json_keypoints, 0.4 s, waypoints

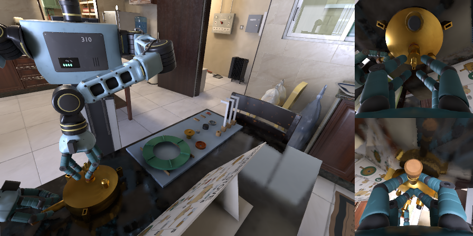R 495 -131 818, -5 78 -63, -88 -33 -34, 15, tips 18 -16 130, 19 14 130, -19 5 131, -19 -5 131. L 480 -25 903, 16 -4 -99, 18 98 -1, 26, tips 19 21 131, 19 -21 131, -19 -13 131, -19 13 131. Base. Camera 892 77 1302, -78 37 -51, 40 92 5
{"right": {"points": [501.0, -224.7, 893.2, 510.0, -125.6, 823.8, 479.6, -137.1, 812.1], "thumb": [17.9, -16.4, 130.4], "index": [18.6, 14.3, 130.0], "middle": [-18.6, 5.1, 130.7], "ring": [-18.6, -5.2, 130.8]}, "left": {"points": [460.8, -20.4, 1021.6, 484.5, -2.2, 903.2, 476.5, -47.4, 903.5], "thumb": [18.7, 20.9, 131.1], "index": [18.6, -21.3, 130.8], "middle": [-18.6, -13.0, 130.8], "ring": [-18.6, 12.8, 131.0]}, "base": [0.0, 0.0, 0.000]}

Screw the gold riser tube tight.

{"right": {"points": [501.0, -224.6, 893.4, 503.4, -128.1, 821.5, 485.8, -134.8, 814.7], "thumb": [18.2, -3.5, 125.1], "index": [19.6, -6.7, 120.0], "middle": [-18.6, -16.6, 118.5], "ring": [-18.6, 16.6, 118.6]}, "left": {"points": [461.6, -19.5, 1021.4, 490.7, -14.1, 902.9, 463.0, -50.3, 903.2], "thumb": [18.3, 20.6, 131.0], "index": [18.6, -21.4, 130.8], "middle": [-18.6, -13.4, 130.8], "ring": [-18.6, 5.1, 131.1]}, "base": [-0.1, -0.1, 0.000]}
